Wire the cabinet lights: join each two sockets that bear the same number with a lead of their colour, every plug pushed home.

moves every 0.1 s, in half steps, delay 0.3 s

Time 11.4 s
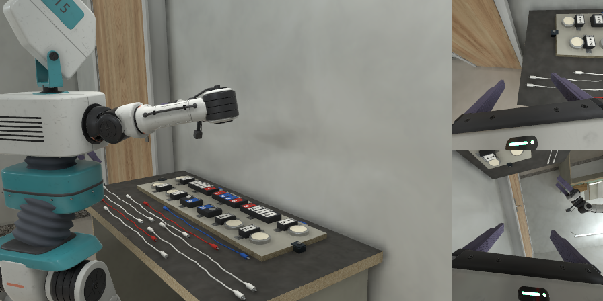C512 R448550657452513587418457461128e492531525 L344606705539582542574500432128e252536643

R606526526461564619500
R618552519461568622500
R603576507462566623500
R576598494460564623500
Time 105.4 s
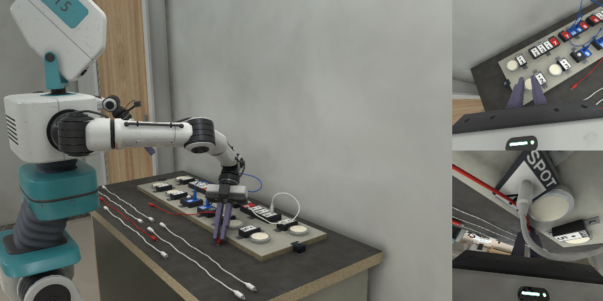C512 R487637556483575436597500474011e477551536 L414597696556582511520500402019e301541682

R500468500504500499500
R500434503509502495500
R502416509518506490500e512430443
R502414514525510487500e509426433
R505414525530510486500e504436436
R508420538530510486500e499448452
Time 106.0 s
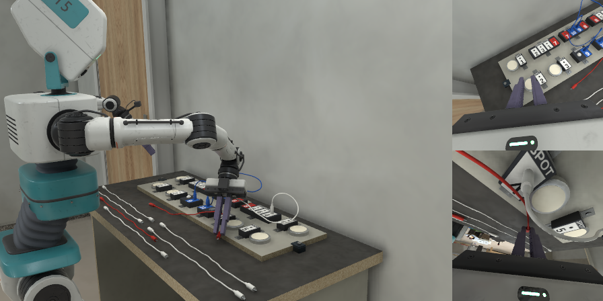C512 R487630556484578439597499474011e478546532 L414597696556582511520500402019e301541682

R513432552530510486500e496460470
R514442564530510486500e494466484
R516458575530510486500
R519472581531510484500
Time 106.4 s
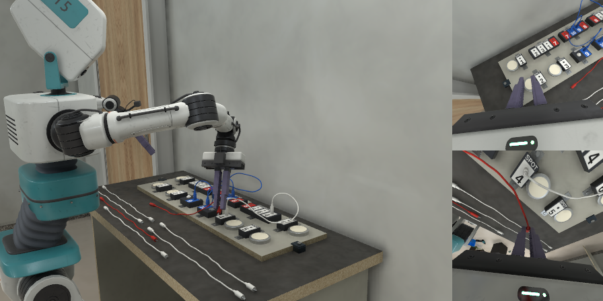C512 R488613560489589455595495468011e479532519 L414597696556582511520500402019e301541682

R520486585531508484500
R520494585531508484500
R520500585531510481500
R520500585533510483500
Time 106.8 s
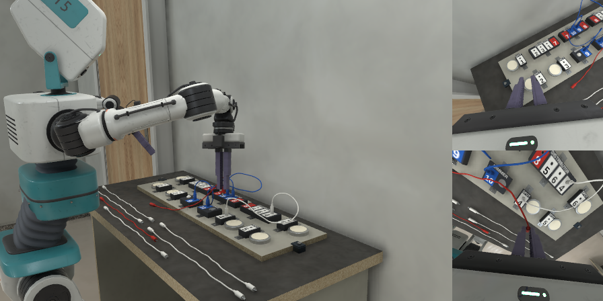C512 R491602575497597477591493459011e478527518 L414597696556582511520500402019e301541682

R518502587531510484500e499502511
R518502587531510484500e499502517
R520504585533508483500e500508516
R520510585533508483500e501514517
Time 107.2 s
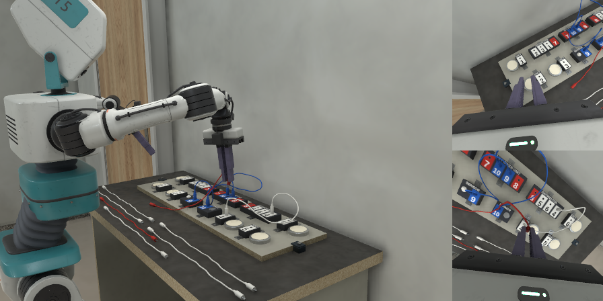C512 R496601596510599503586492450011e478528520 L414597696556582511520500402019e301541682

R520520583531510484500
R519532578531510484500
R517550567531510481500
R511566551530508483500
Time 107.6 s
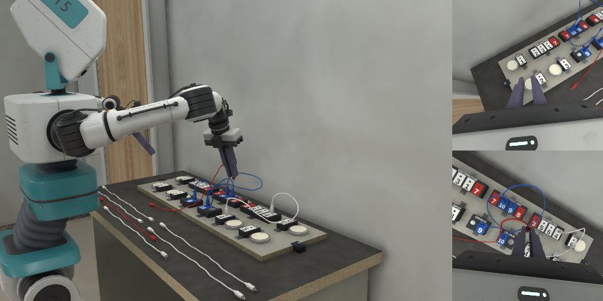C512 R499602613521595522582494444011e478529524 L414597696556582511520500402019e301541682

R503572529519504492500
R499566508e501534510
R502544499
R502522499
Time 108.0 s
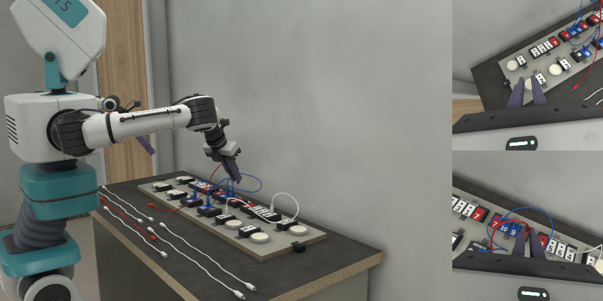C512 R503612630536583542577499436011e478537529 L414597696556582511520500402019e301541682

hold
hold
hold
hold
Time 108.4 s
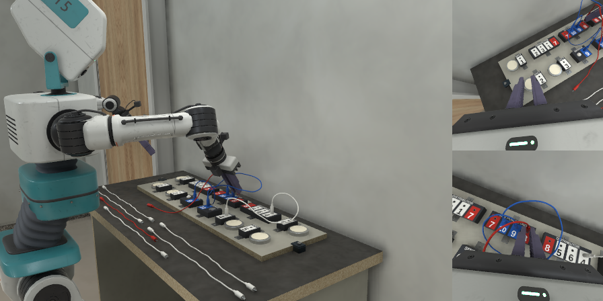C512 R503622631537581545577501436011e478542530 L414597696556582511520500402019e301541682

hold
hold
R500508497
R500516497
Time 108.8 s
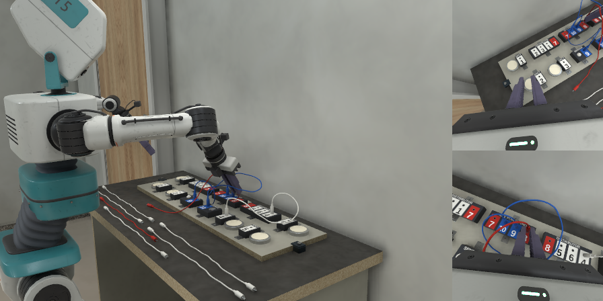C512 R503622631537581545577500436011e478543530 L414597696556582511520500402019e301541682

R502520499
R500520500
R497522497
R496526495500500500500
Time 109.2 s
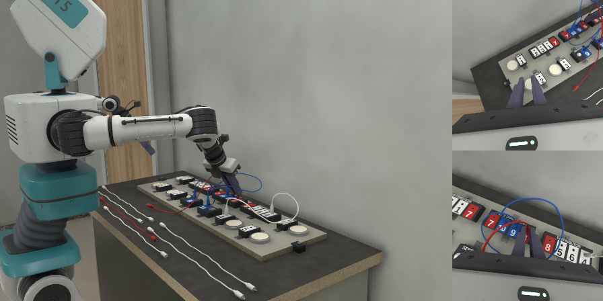C512 R503624631537581545577500436011e478543530 L414597696556582511520500402019e301541682

R495534494
R495538494
R494536492
R494532492
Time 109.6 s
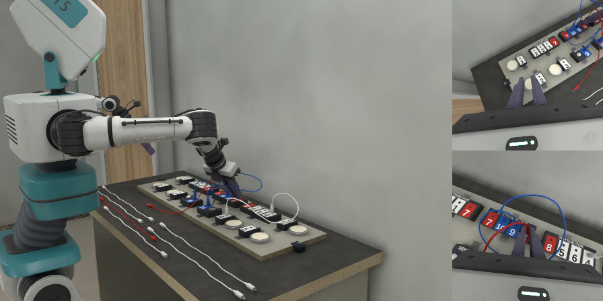C512 R503626631538580546577500436011e479546530 L414597696557582511520500402019e301541682

R496520495
R499506498e499488511
R499504498
hold
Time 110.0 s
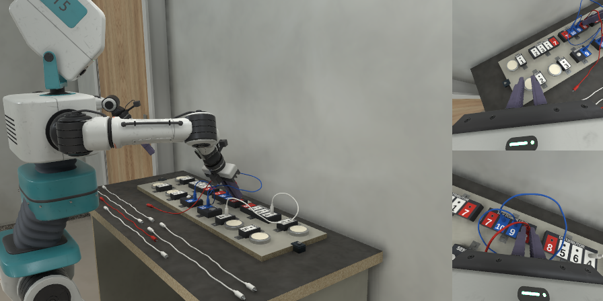C512 R503627631539579547577500436011e479547530 L414597696557582511520500402019e301541682

hold
R499504498498500501510
R499504498498500501508
hold
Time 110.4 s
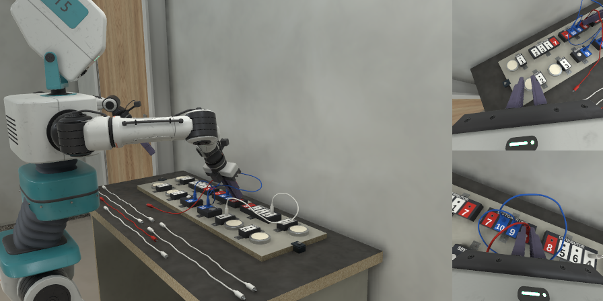C512 R503627631538581545577500436011e478545531 L414598696556582511520500402019e301541682

hold
hold
hold
hold
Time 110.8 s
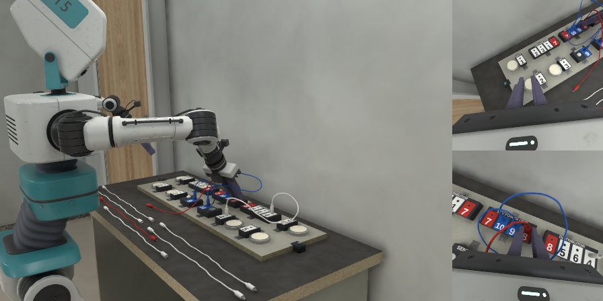C512 R503628631537581545577500436019e478545531 L414597696556582511520500402019e301541682

hold
R487472485
R474444469500502500500
R469436466499510511500
R467446473498516523500
R465452480499520530500
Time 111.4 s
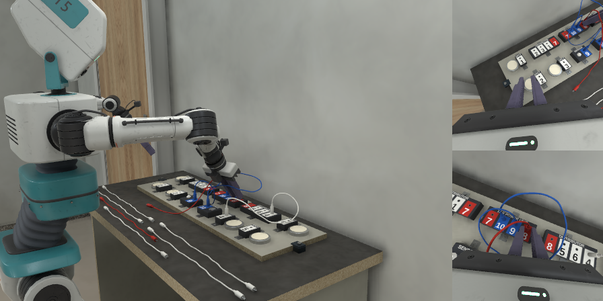C512 R502625630537581545577500436019e479544529 L414598696556582511520500402019e301541682

R460458484497522531500e498472491
R453464487497522531500
R448470494497522531500
R445478499497522531500
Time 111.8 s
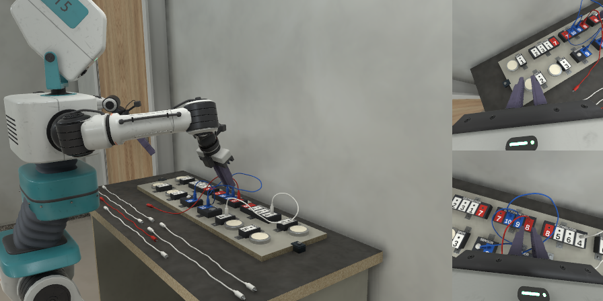C512 R495613624530586541569510428019e479537523 L414598696556582511520500402019e301541682

R443484506497520531500
R441490510497520531500
R442494512497522531500
R442500515499522530500e497504518
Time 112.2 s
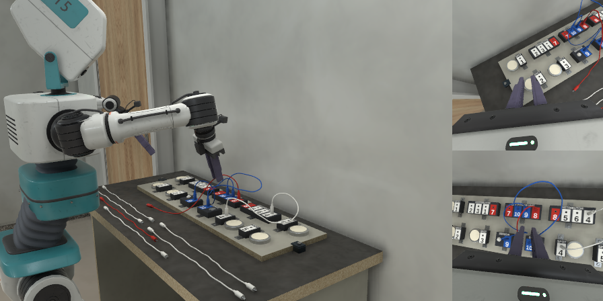C512 R484606622516592535552523417019e479534524 L414597696556582511520500402019e301541682

R442504518499522530500e497506518
R443506519499520530500e498514520
R444508521499520533500e498518520
R444510521499522533500
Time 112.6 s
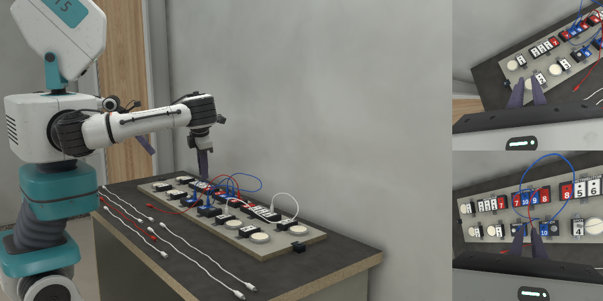C512 R473604624502595533534530411019e478534528 L414597696556582511520500402019e301541682

R443510522499522530500
R443508522499522530500
R441508520499522530500
R444508521499522530500
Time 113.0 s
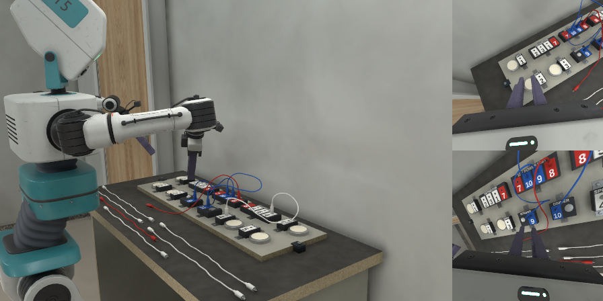C512 R460606628485593532511534407019e478538532 L414597696556582511520500402019e301541682

R444510521499520530500
R444510521500520531500
R444512521500522531500
R443514519499522530500e496528508
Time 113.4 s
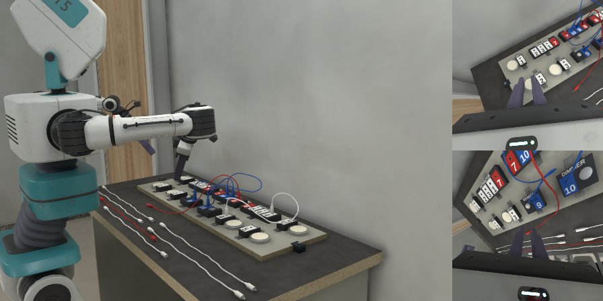C512 R446608633468588535485532406019e477543535 L414597696556582511520500402019e301541682

R443518519499522530500e497528505
R446522519499522530500
R450526518499522530500
R452530517500520531500
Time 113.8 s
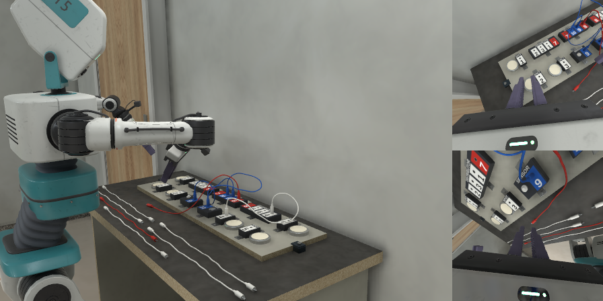C512 R435610637456580540465526410019e477550537 L414597696556582511520500402019e301541682

R455538515499520533500
R466548513499522530500
R478554508499520527500
R490546503499512517500
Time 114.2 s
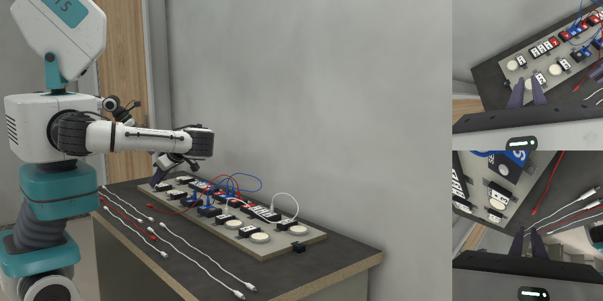C512 R422616642445568548444513418019e475559537 L414597696556582511520500402019e301541682

R498530501
R500514500
hold
hold
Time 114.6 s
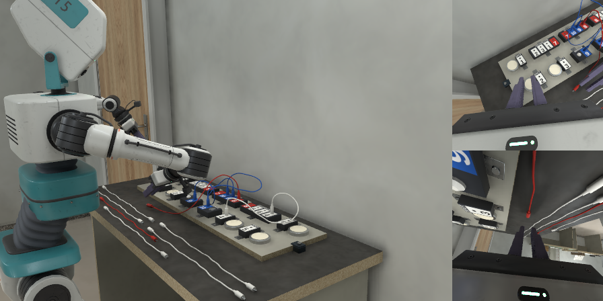C512 R417626644440558554433500426019e472571535 L414597696556582511520500402019e301541682

hold
hold
R501520502
R503540503
R503540503e490520503
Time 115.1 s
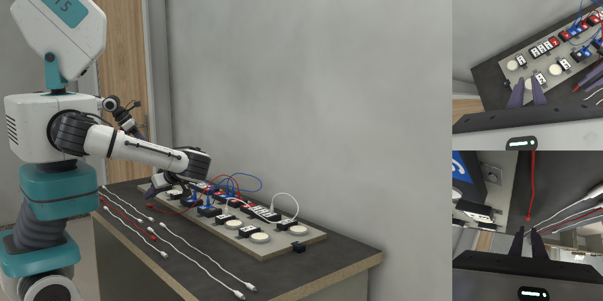C512 R417629644440558555433500426019e472573535 L414597696556582511520500402019e301541682

R501528502e494512502
R500516500e497506500
hold
hold
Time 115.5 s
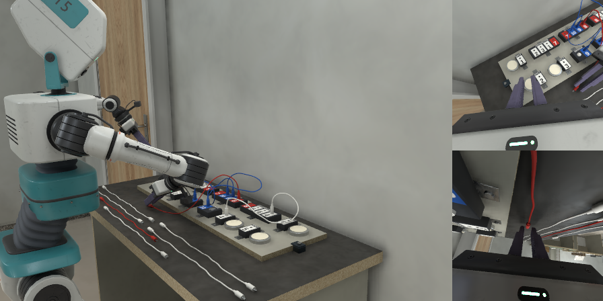C512 R417635644440558555433500426019e470576536 L414598696556582511520500402019e301541682

R500500500500500500481
hold
hold
hold
hold
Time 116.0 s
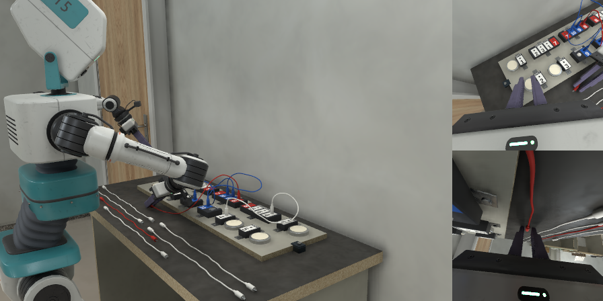C512 R417637644440558555433500426019e470577536 L414597696556582511520500402019e301541682

hold
R500466500499498496500
R503430500498496488500
R512412498495490478500
R516412494491484471500
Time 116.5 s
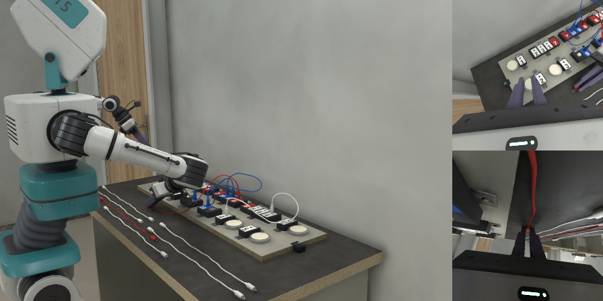C512 R417636644440558555433500426011e470577536 L414597696556582511520500402019e301541682

R528414492490484469500e510394528
R541420489490484469500
R555432482490484466500
R569446479490484466500
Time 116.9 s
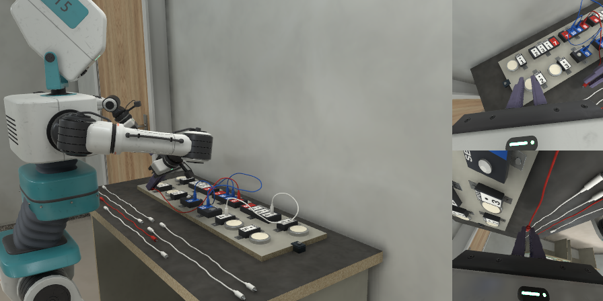C512 R420617644447570547440508421011e474560539 L414597696556582511520500402019e301541682

R579462478490484466500
R583476477490484466500
R584488476490484466500
R586496475490484466500e494464502
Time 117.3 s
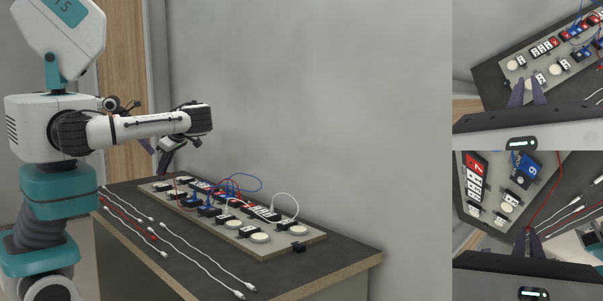C512 R433603640462585536453516413011e475541542 L414597696556582511520500402019e301541682

R587500474490484466500e494466502
R587500474490484466500e494472502
R586500475490484466500
R586500475490484466500
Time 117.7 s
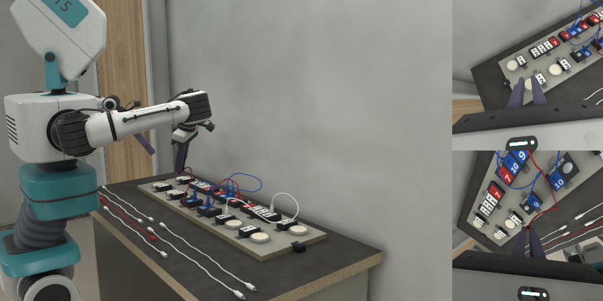C512 R452601634480594527468520407011e474533542 L414597696556582511520500402019e301541682

R587500474490484466500
R587500474490484466500
R587500474490484466500
R586502475490484466500e498482494
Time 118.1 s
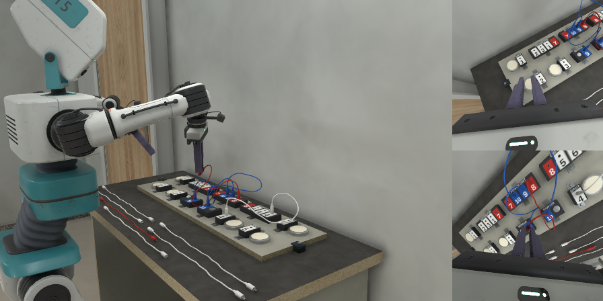C512 R471601629502598518485519403011e473528542 L414597696556582511520500402019e301541682

R586504475490486466500
R585508473490484466500
R583520475490484466500
R579530476493484467500
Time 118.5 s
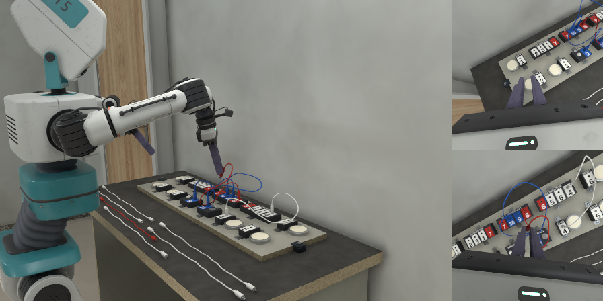C512 R488601624521597513499514401011e473525540 L414597696556582511520500402019e301541682

R569548479491484468500e504516499
R554564483493486470500e502522509
R529572491495490478500e502530514
R510568497e502534514
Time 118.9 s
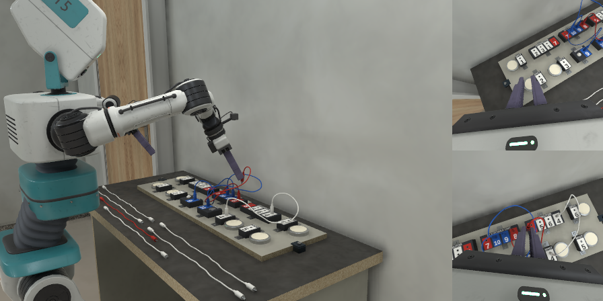C512 R508606618546588511516504401011e474526538 L414598696556582511520500402019e301541682

R502546499
R500522500
R498506501
hold
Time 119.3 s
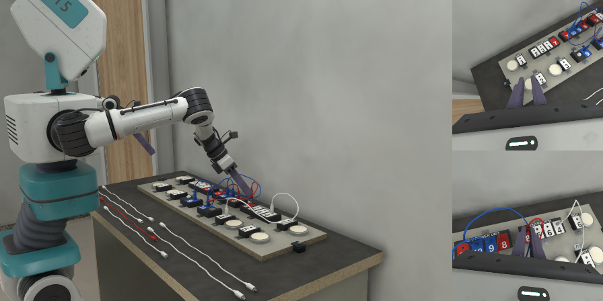C512 R514621616556582511521498402011e474532541 L414598696556582511520500402019e301541682

hold
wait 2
R496500511500500497500
R492500522503500495500
R492500525
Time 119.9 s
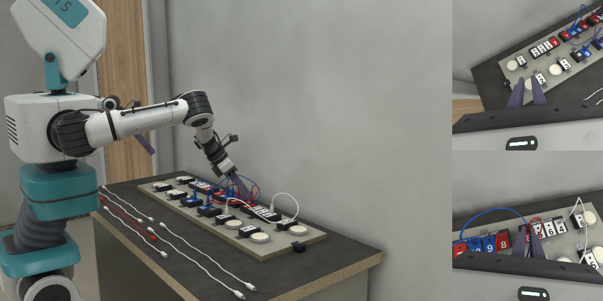C512 R514623616556582511521499402011e474534541 L414597696556582511520500402019e301542682

R497502518
R500504503
R504506486
R506506476
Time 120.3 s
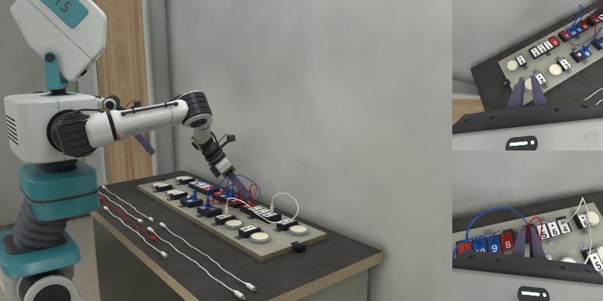C512 R512623620558581512521499402011e473535544 L414597696556582511520500402019e301542682

R505504478
R504500486
R502494496
R500494500
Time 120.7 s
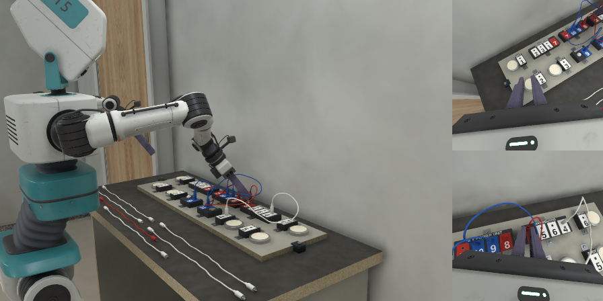C512 R513624619558580512521500402011e474535543 L414597696556582511520500402019e301542682

hold
hold
hold
hold
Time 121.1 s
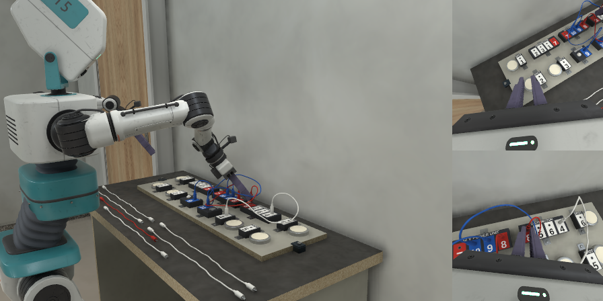C512 R513623616558581512521500402011e474535541 L414597696556582511520500402019e301542682

R500504500
R501508502
R501514502e498504507
R500520500e498506510
R497522500
R494530500
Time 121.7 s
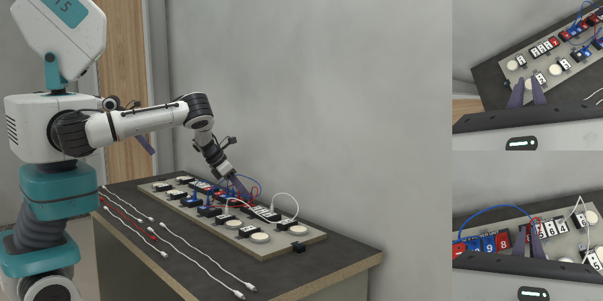C512 R513624616558581512521500402011e474535541 L414597696556582511520500402019e301542682

R493536498
R493542498
R493538498
R493532498
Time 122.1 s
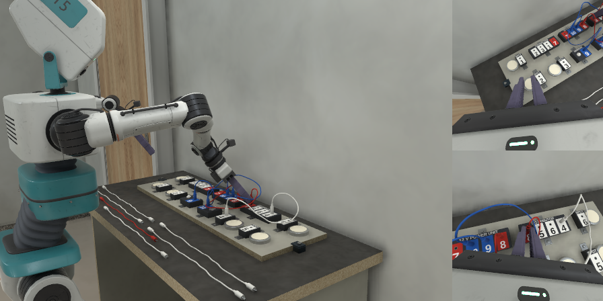C512 R513626616560579512521500402011e474536543 L414597696557582511520500402019e301541682

R496520498
R500506500
R500504500
hold
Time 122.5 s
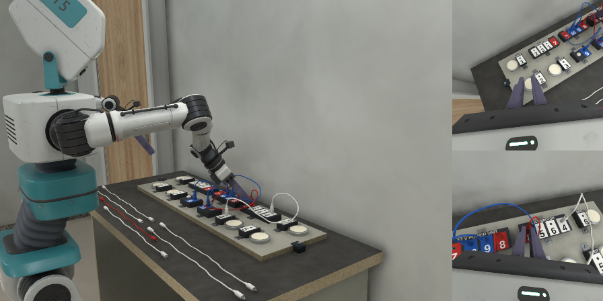C512 R514627616561578513521500402011e474537543 L414597696557582511520500402019e301541682

hold
hold
R500504500498500501510
R500504500498500501508
hold
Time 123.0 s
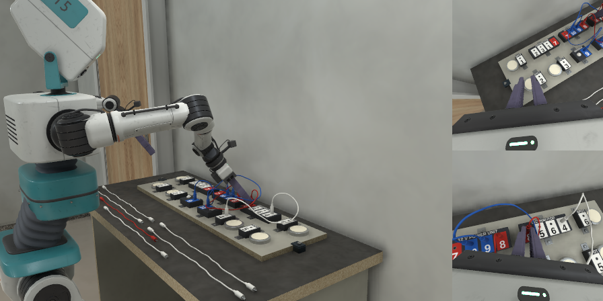C512 R514627616559580512521499402011e474537542 L414597696556582511520500402019e301541682

hold
hold
hold
R500500500
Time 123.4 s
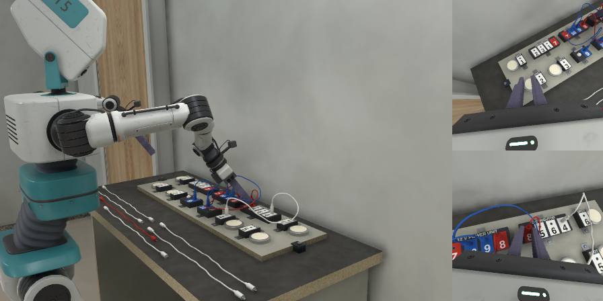C512 R514628616558580512521499402021e474537543 L414597696556582511520500402019e301541682

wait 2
R479470497
R458442491500498500500e498452486
R450430484490490503500
R454434476478482508500
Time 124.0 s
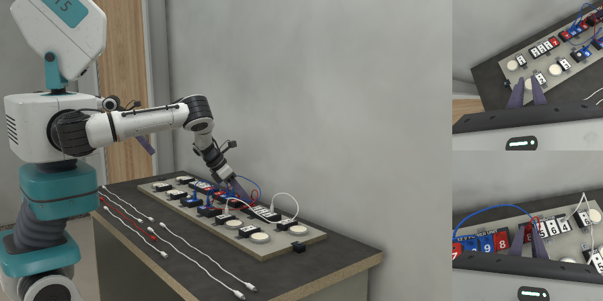C512 R514628616558581512521499402019e474537543 L414597696556582511520500402019e301541682

R460440465473478512500
R464450451472476513500
R473460437471476512500e499462462
R482470429471476512500e500468456
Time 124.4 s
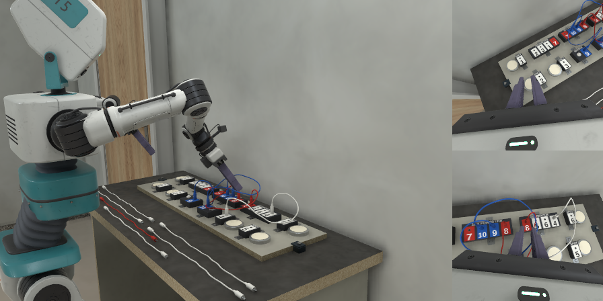C512 R503612612554584509531490405019e474526539 L414597696556582511520500402019e301541682

R492482423471476512500e503480453
R499492418469476513500e504488452
R503500417471476512500e504492455
R506504420472478513500
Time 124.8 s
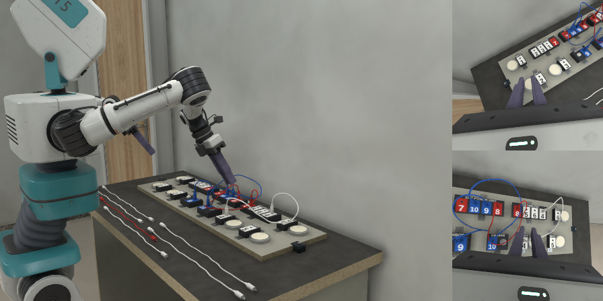C512 R498604598546589500549475416019e474518530 L414598696556582511520500402019e301541682

R508506420471478512500
R508508420471476512500
R510508419472476510500
R510508419472476510500e505518456
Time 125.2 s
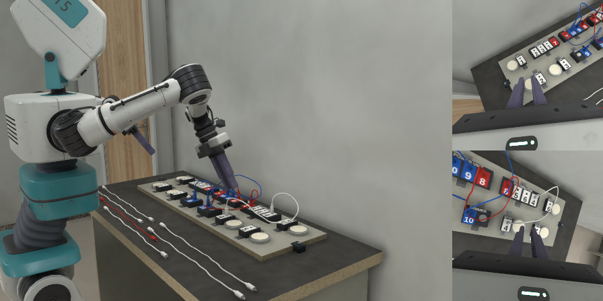C512 R499604580539591488565464433019e475516519 L414597696556582511520500402019e301541682

R511508420471476512500e505520459
R511508420471476512500e505522462
R508508420472478510500e505528462
R508508420472478510500e500520463
